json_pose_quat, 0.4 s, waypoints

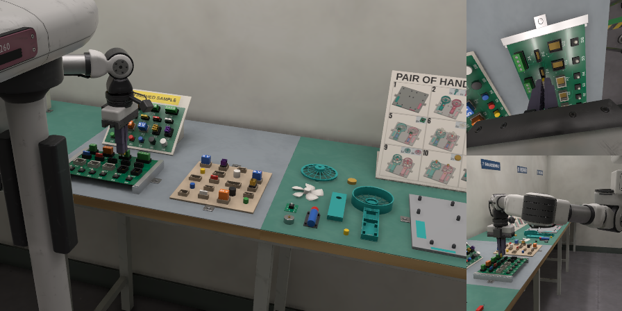R 696 -3 871, 0 0 -100, -100 5 0, 4. Camera -449 -550 1427, 89 19 -41, 23 -97 5
{"arm": {"position": [0.696, -0.003, 0.871], "rotation": [0.001, 0.691, -0.723, -0.002], "gripper": 0.004}}

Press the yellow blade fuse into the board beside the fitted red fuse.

{"arm": {"position": [0.699, 0.025, 0.860], "rotation": [-0.001, 0.691, -0.722, -0.003], "gripper": 0.000}}
